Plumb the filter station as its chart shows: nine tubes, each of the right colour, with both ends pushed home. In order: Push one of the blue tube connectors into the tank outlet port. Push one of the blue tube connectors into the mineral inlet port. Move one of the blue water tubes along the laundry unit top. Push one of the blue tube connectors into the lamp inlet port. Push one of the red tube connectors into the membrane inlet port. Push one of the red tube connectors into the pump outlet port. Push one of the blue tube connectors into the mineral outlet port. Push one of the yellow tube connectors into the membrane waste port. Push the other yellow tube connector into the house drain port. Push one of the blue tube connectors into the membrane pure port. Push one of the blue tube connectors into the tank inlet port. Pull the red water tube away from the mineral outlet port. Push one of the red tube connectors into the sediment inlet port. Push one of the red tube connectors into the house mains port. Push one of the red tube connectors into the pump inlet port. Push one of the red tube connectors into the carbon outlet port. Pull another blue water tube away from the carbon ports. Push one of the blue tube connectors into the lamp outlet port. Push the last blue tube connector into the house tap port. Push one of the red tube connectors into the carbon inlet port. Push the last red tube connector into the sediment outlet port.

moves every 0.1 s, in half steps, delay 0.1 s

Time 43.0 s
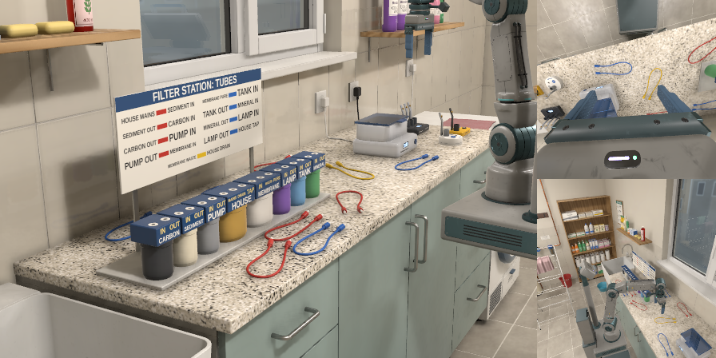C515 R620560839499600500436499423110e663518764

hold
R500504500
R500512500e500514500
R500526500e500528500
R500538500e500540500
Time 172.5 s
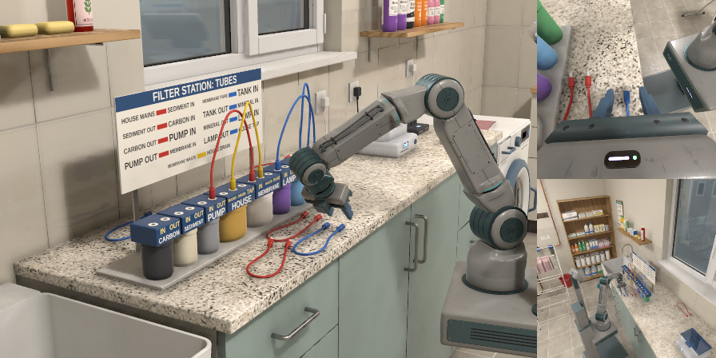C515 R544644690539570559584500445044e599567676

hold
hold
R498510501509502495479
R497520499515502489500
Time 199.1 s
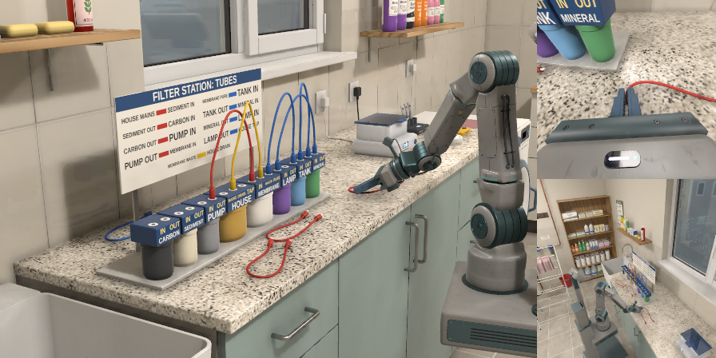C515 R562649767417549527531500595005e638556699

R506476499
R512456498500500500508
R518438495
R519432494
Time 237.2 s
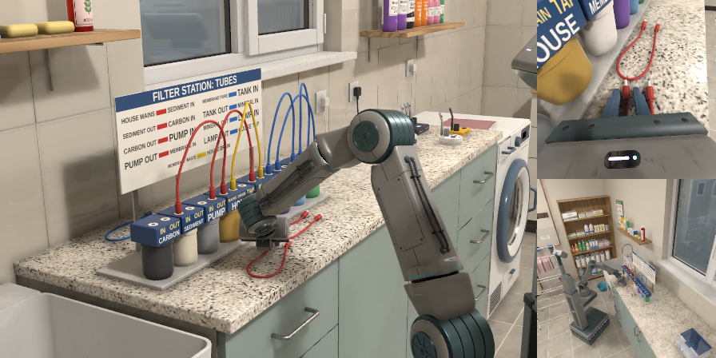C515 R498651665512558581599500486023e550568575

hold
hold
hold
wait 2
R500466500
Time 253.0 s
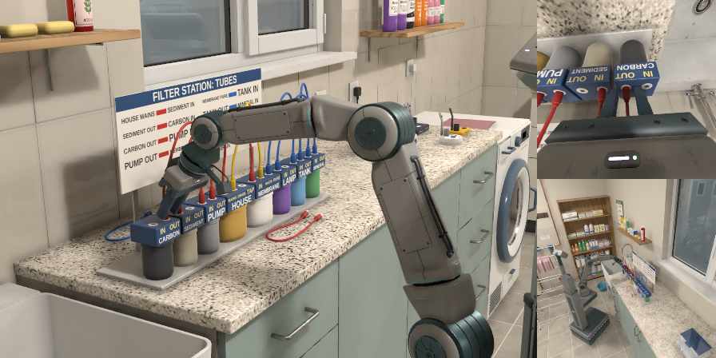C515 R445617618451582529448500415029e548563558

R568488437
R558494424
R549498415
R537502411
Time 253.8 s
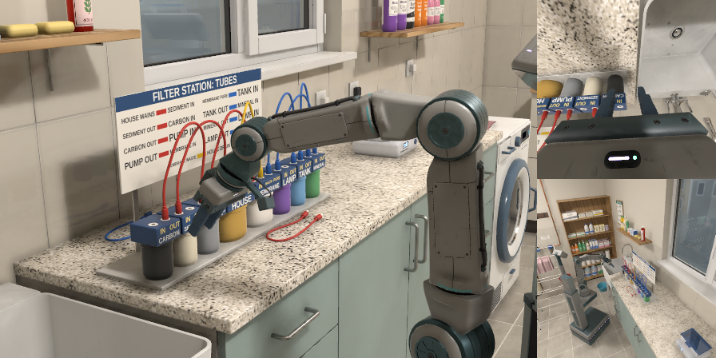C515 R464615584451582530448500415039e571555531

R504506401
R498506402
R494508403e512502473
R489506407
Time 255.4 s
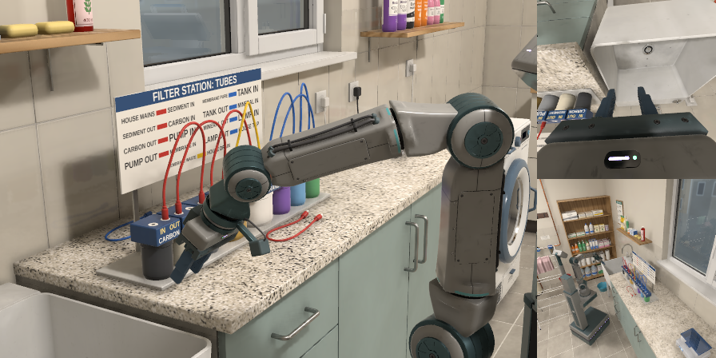C515 R462619538452583529448500415039e577555521

R500496500
R500486500e503486496
R500474500e501472497
R501466502e501462497
R501460502e502460499
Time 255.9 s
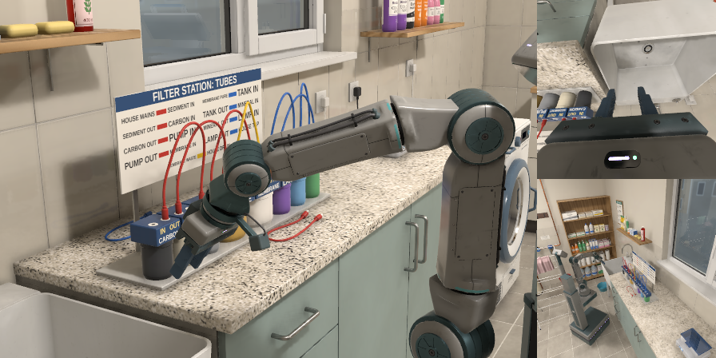C515 R462617538452582529448500415039e577553521

R500450500e502458499
R498448501e503458501
R498454501e500458500
R500460500500500500500e500458500
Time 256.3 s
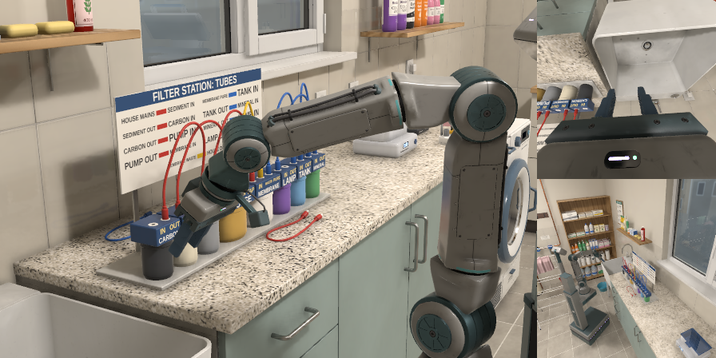C515 R462606538452582529448500415039e577544520

R500460500e502458499
R500456500e503458501
R500458500e501458502
R500458500e500458500
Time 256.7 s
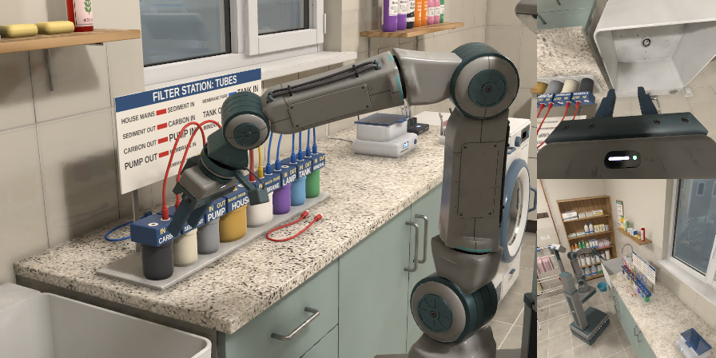C515 R462597538451582529448500415039e577535520

R500460500e502458499
R500458500e502458499
R500460500e500458500
R500460500e500458500
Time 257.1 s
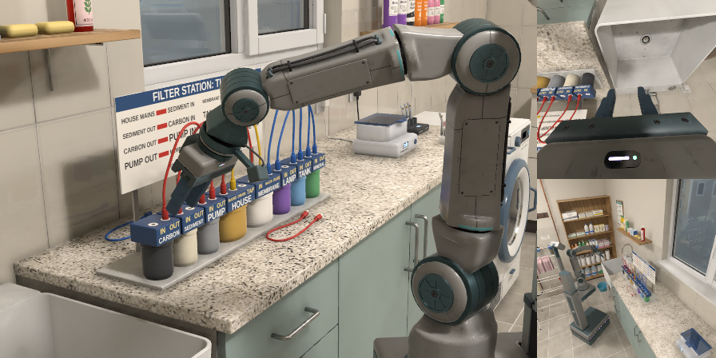C515 R462589538451582529448500415039e577526520

R500460500e501458502
R501456502e503458501
R501456502e502458499
R500458500e500458500
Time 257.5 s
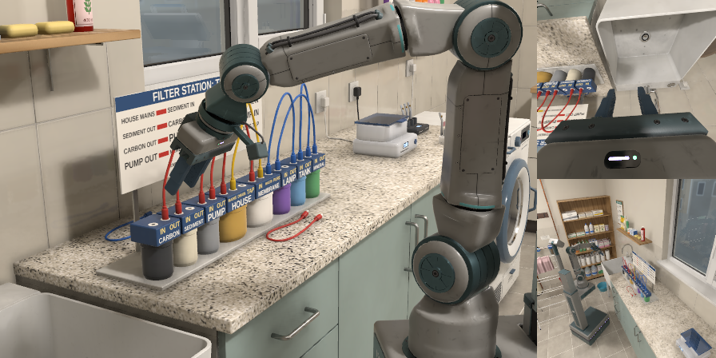C515 R462580538452582529448500415039e577517521

R499460498e500458500
R500460500e500458500
R500460500e500458500
R500458500e500458500
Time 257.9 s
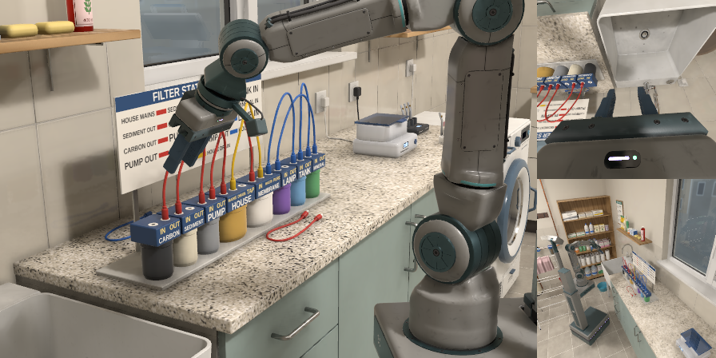C515 R462571538452582529448500415039e577509520

R500458500e500458500
R500462500e500458500
R500472500e498458501
R500482500e498470501
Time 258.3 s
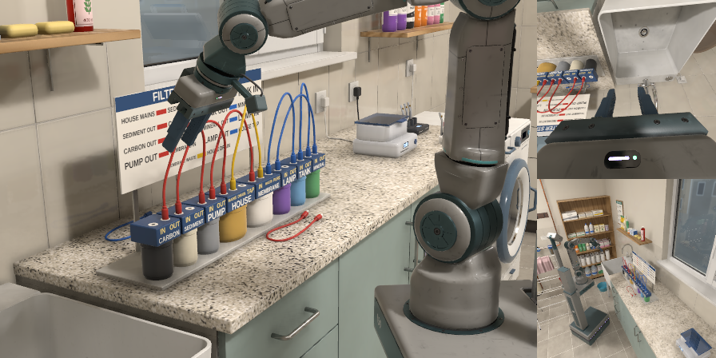C515 R462562538452582529448500415039e577500520

Re500486500
hold
hold
hold
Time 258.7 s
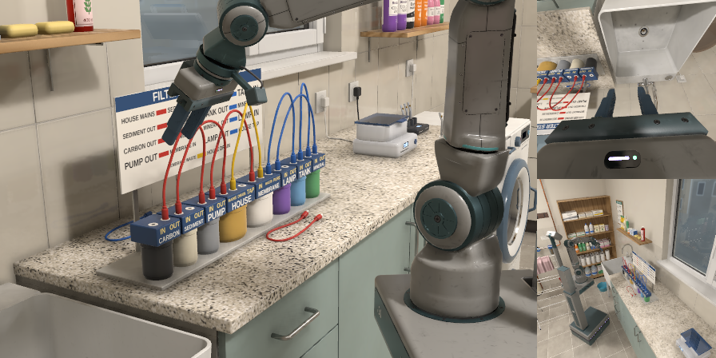C515 R462560538452582529448500415039e577496521

B500500508
B500500522
B500500540
R501498497 B500500554
B500500564
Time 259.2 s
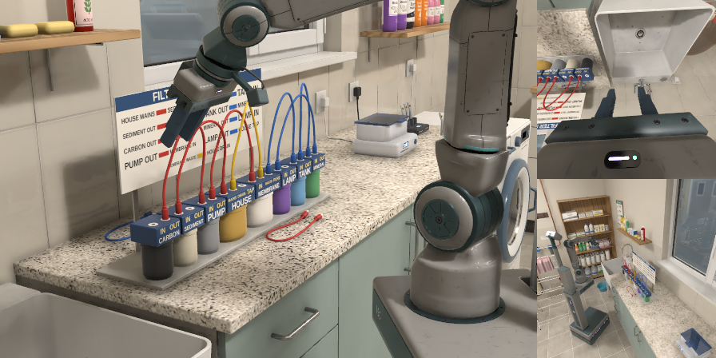C515 R462560531450582527453500412039e577496520

B500500570
B500500572
B500500570
B500500563
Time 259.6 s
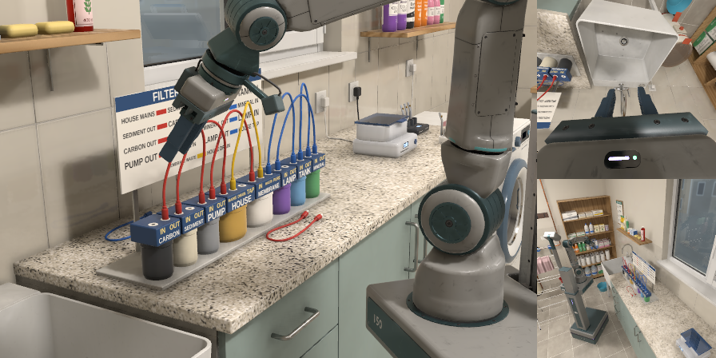C515 R465559506446582516471500404039e580496518

B500500552
B500500537
B500500520
B504500505
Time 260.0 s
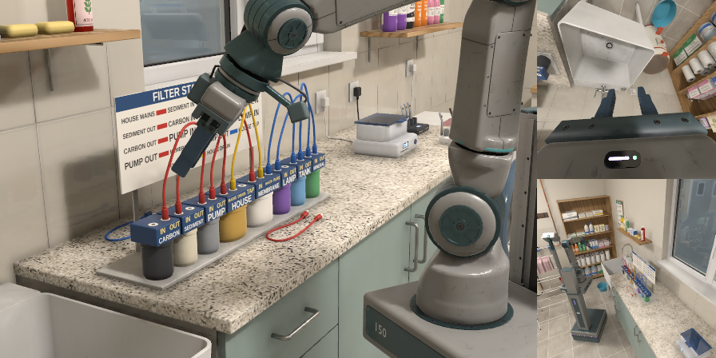C515 R471559486444582508486500401039e583496516

R497500504 B517500498
B533500498
B545500500
B547500500
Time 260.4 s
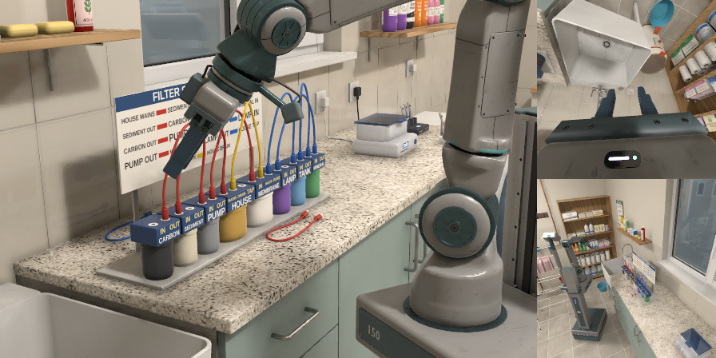C515 R466559483443582507487500401039e577496513

B541500500
B528500500
B512500499
B501500494
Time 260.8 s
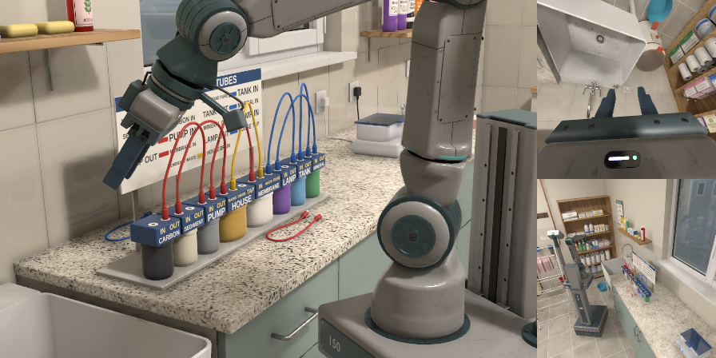C515 R449560475444583507487500401039e562496506

B498500485
B499500473
B500500462
R498500501 B500500454
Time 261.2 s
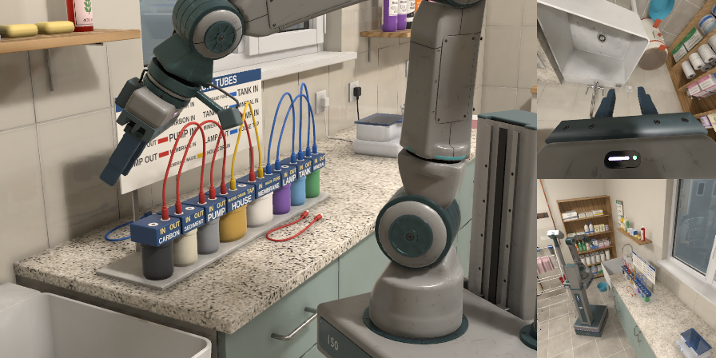C515 R448559479444582509483500401039e561496506

B500500446
R499500503 B500500439
B500500432
B500500427
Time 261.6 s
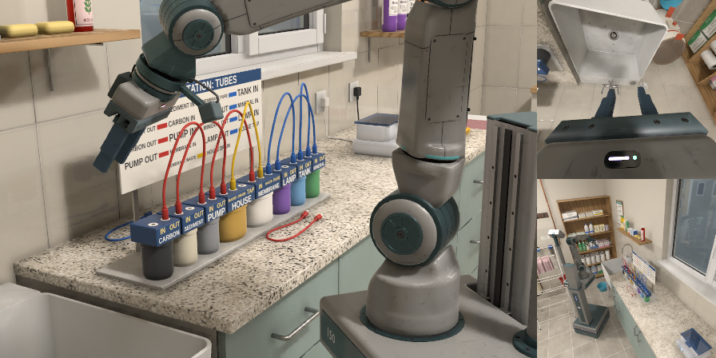C515 R443559498446582518469500405039e559496507

B500500422
B500500419
B500500416
B500500415
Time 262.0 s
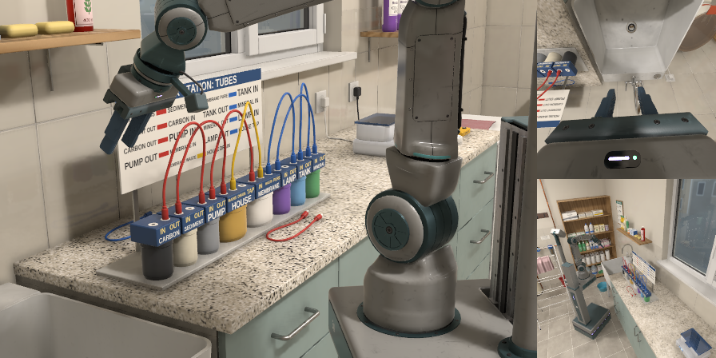C515 R441559527451582529448500414039e556496510

B500500415
B500500417
B500500420
B500500424
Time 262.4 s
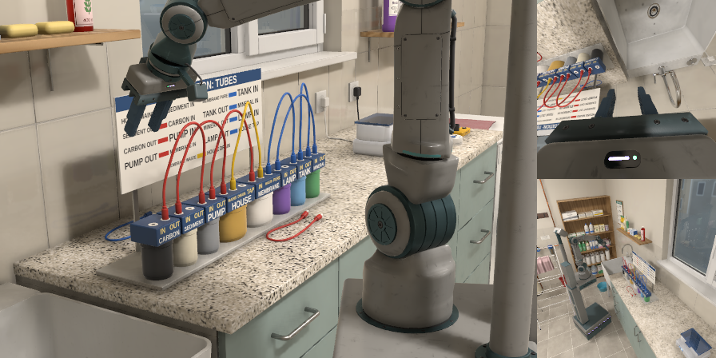C515 R446559558460582540429500429039e553496513

B500500429
B500500436
B500500443
B500500452
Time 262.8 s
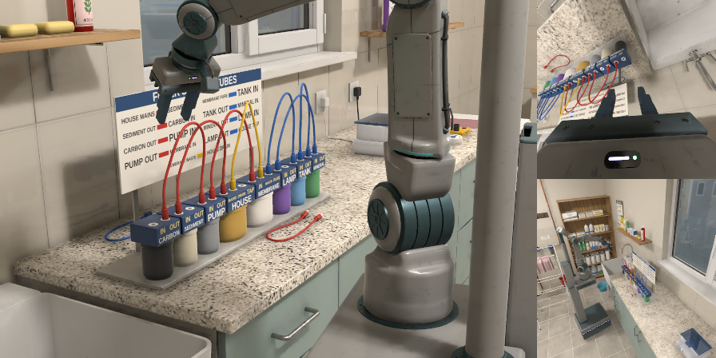C515 R456559583469582547416500446039e552496517

B500500460
B500500470
R499498498 B500500479
B500500490
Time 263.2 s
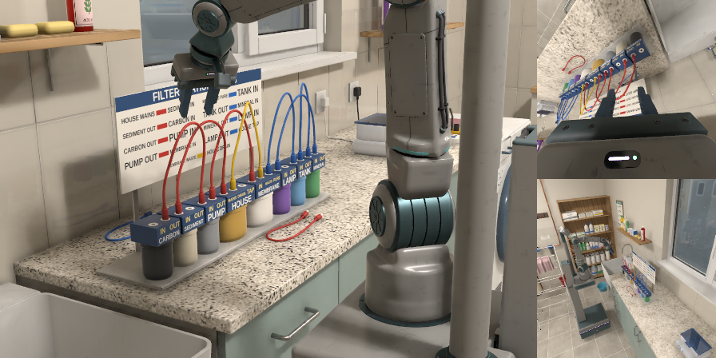C515 R463559595475582551410500456039e551496519

R498500497
hold
R500500500
hold
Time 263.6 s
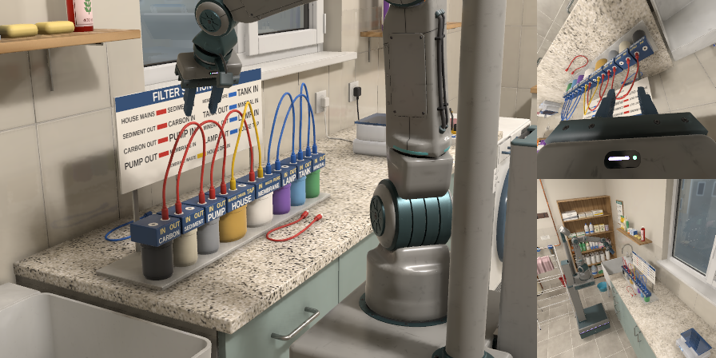C515 R465559598476582551409500458039e551496519

hold
hold
B505500500
B518500500
B534500499
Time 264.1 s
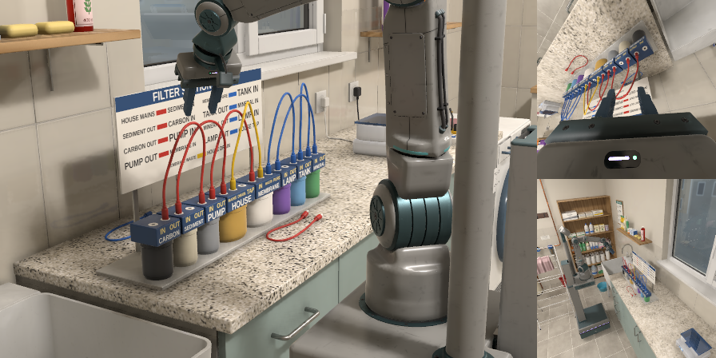C515 R465559598476582551409500458039e551496520

B547500499
B551500499
B548500500
B537500500
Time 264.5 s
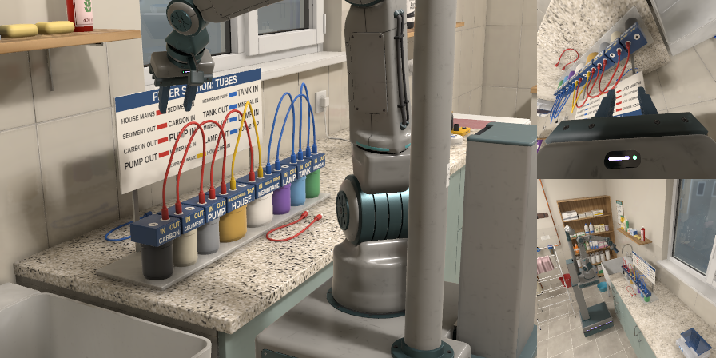C515 R450559607476582551409500458039e536496529

B520500500
hold
hold
hold
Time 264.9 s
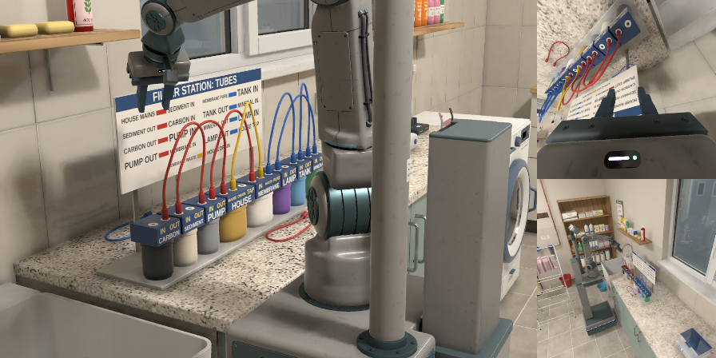C515 R441560613476583551409500458039e527496534

hold
hold
hold
hold
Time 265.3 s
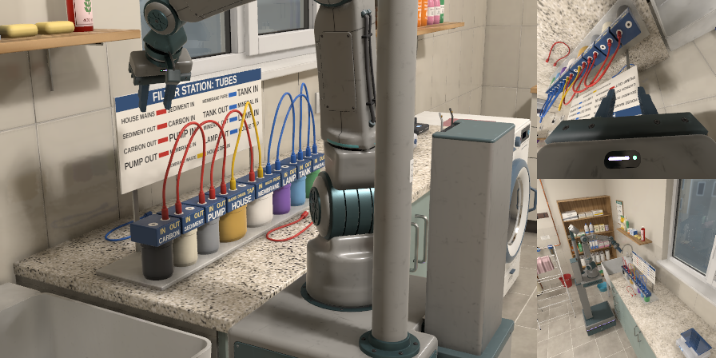C515 R442559612476582551409500458039e527496534

R498500501500498500500
R500500500501496497500
R499500498502490495500
R496498497502486492500
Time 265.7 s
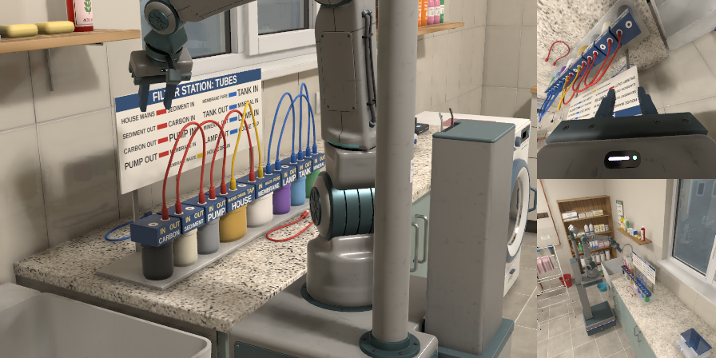C515 R442559612476582551410501457039e527496534

R495498496504482491500
R494500494505476488500e508498510
R494500494504470486500e509498516
R494500494505466484500e507498517
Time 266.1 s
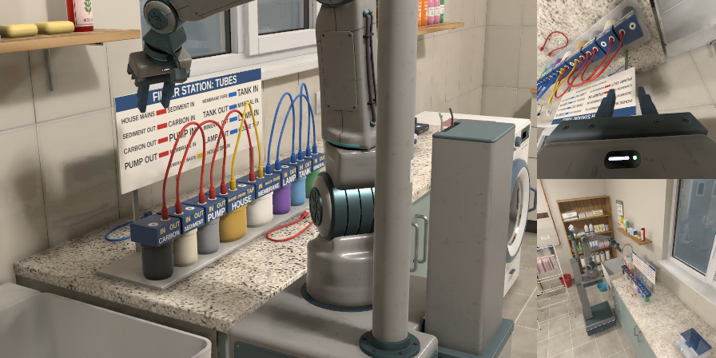C515 R441559611475583550417508446039e528495535

R493502495505464481500e504500516
R491504491509460479500e503500517
R491506491510456476500e503500517
R491506491509452475500e501498518
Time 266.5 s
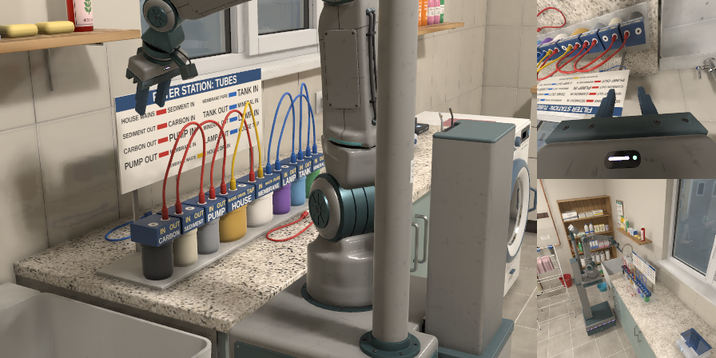C515 R439559610473584547436521426039e529495538

R488508491509448475500e499498519
R485510490510446474500e497500520
R485512490512444473500e495500519
R484512488513440470500e492500518
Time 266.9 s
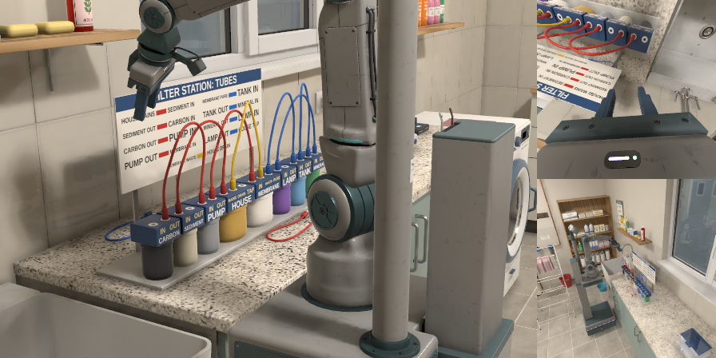C515 R437561608472586543472535411039e529495542

R483514486513438470500e489500518
R483516486513438470500
R485518485515438469500
R485518485515436469500
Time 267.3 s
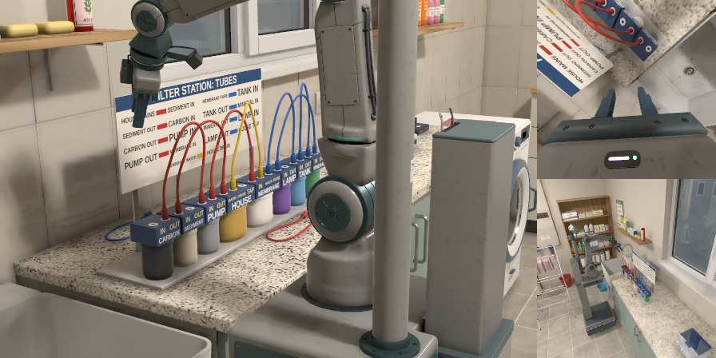C515 R433564605473588539522545413039e527495546

R483516482515436469500
R483514482515438469500
R483514482516438471500
R483514482516438471500e481502499
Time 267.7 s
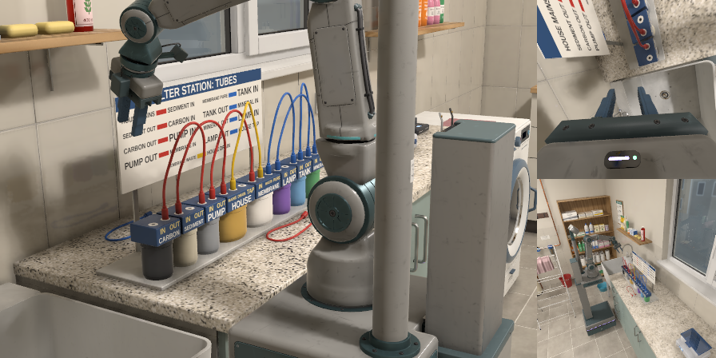C515 R430568602476590537567543439039e523495548

R485514481514442472500e478502494
R483512478517436470500e476502490
R482512476518430467500e478502489
R483508478517436470500e480504488
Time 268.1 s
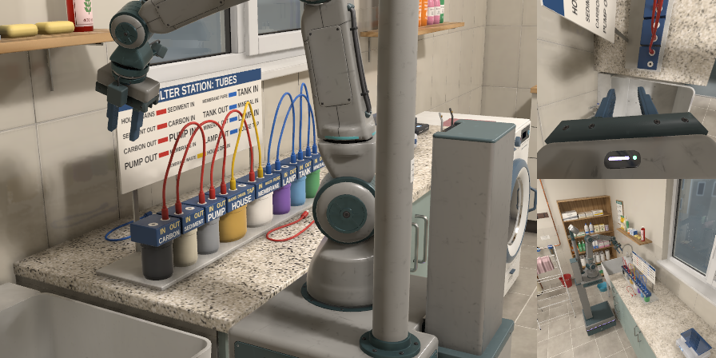C515 R427570599478591536590533473039e520496548

R489506484514450476500e485504490
R490504487512458480500e488502491
R492502486511462482500e490500490
R492502486509468483500e492500490
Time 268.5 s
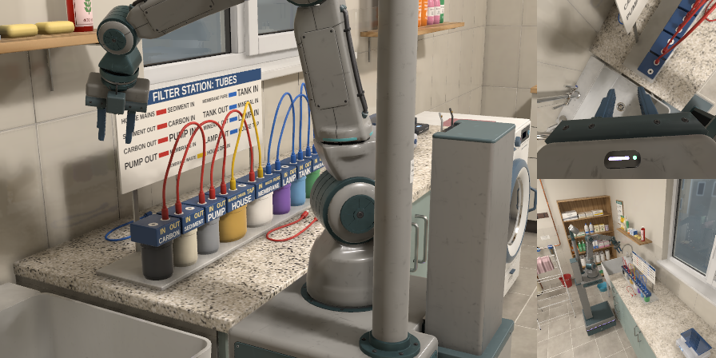C515 R424572595480590538598515515039e516496545

R493502488508472486500e493502492
R494500494508476489500e493502492
R496498493505482493500
R497500495503488494500
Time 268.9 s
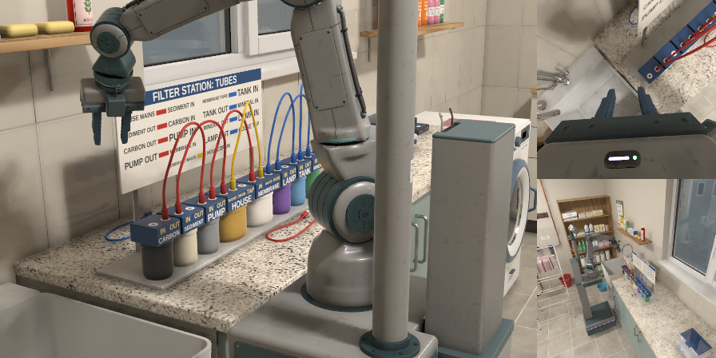C515 R423572592481590539594504534039e514497544

R499500498503492496500
R499500498
hold
hold
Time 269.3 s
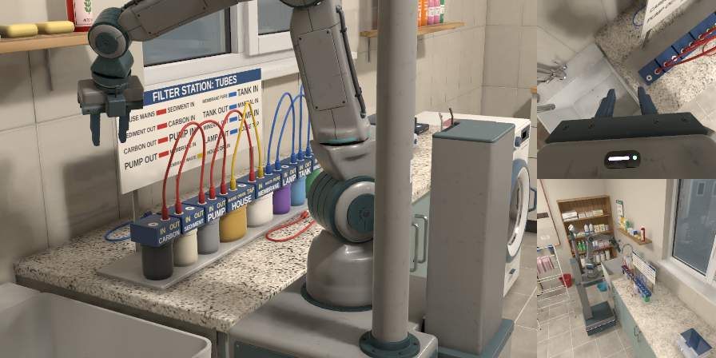C515 R422572592481590540591500542039e514497543

hold
R484526525505504502500
R468550550513508502500
R459562562514512501500
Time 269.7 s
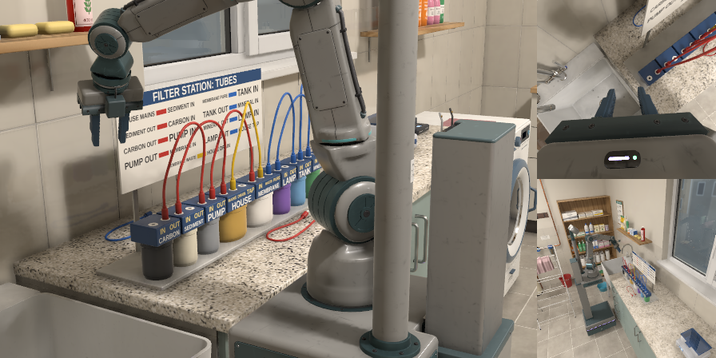C515 R422572592481590540591500542039e512497543

R458560560515512503500e413530475
R462558560516512505500
R460558559519512505500
R459558562519512505500
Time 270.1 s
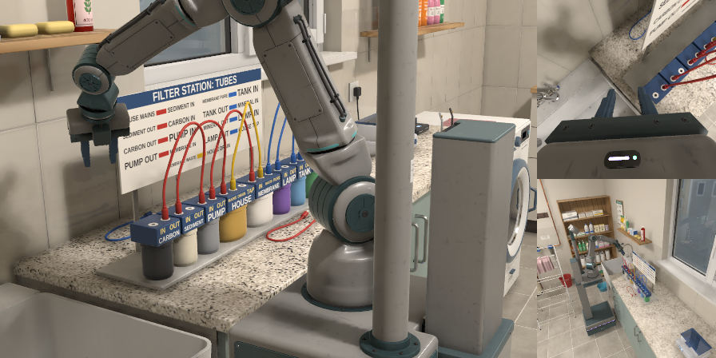C515 R414585604484585551594497534039e494503538

R461558561516510505500
R462558560516510505500
R462558560516512505500
R461558561518512504500
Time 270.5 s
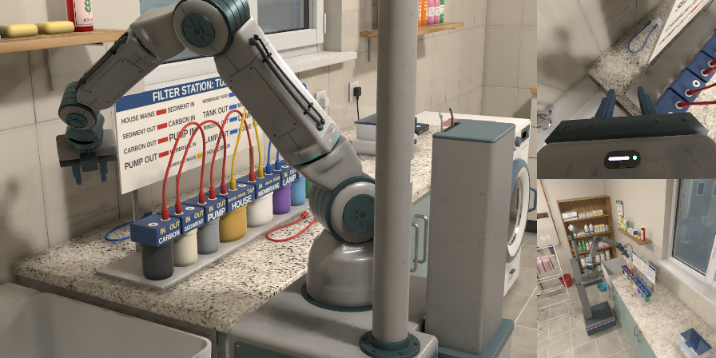C515 R404599618487576564597496525039e476514536

R462558560518512504500
R464558559516510505500e421588494
R465558561517510506500e427592500
R466558562516510505500e433596508
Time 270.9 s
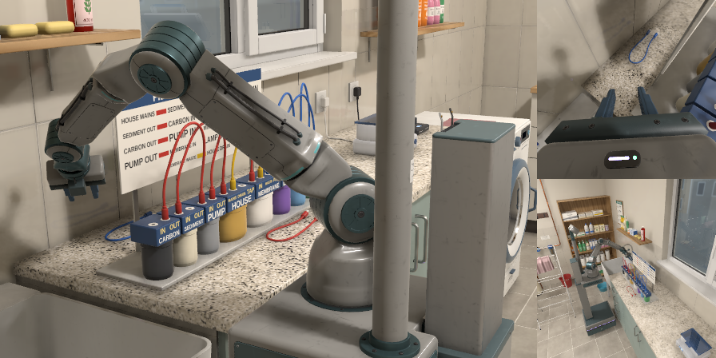C515 R397611631491568573599496515039e458531535

R467558564516510505500e439598518
R470558565516510505500
R474556565516510505500
R481556568514510504500
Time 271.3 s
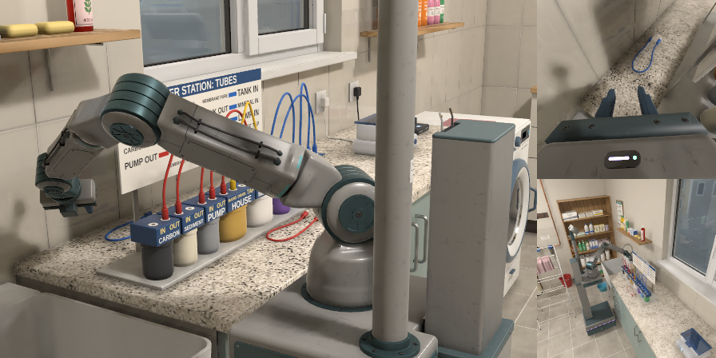C515 R390623644495558581600498507039e446551539

R487556571513508502500
R498552574510506501500
R510548575508504502500
R519538567
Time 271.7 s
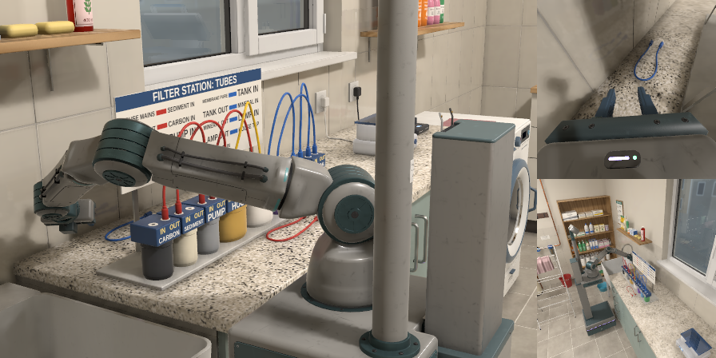C515 R387635659500551586600499501039e439569549

R523532558
R520522544
R517516534
R515514531
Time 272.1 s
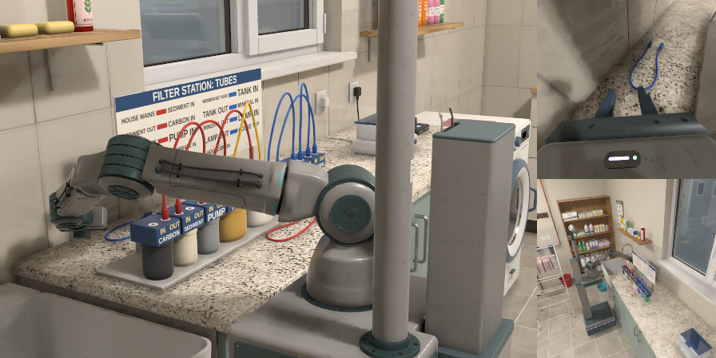C515 R391642671501549587600499500039e439576558

R514514529
R510510517
R503502505
hold
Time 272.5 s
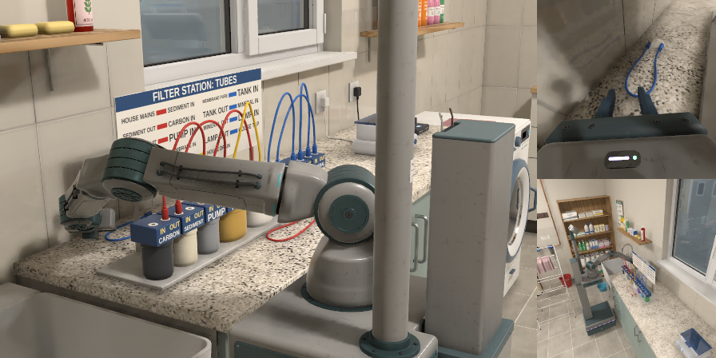C515 R394645677500549587600500500039e439579562

hold
R502504515500500500491
R499508528
R501512534
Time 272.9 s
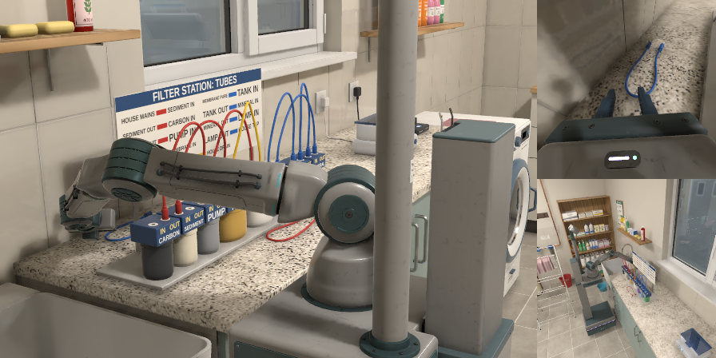C515 R393645677500549587600500500039e439579563

R501516531
R502520524
R500522516
R500520509
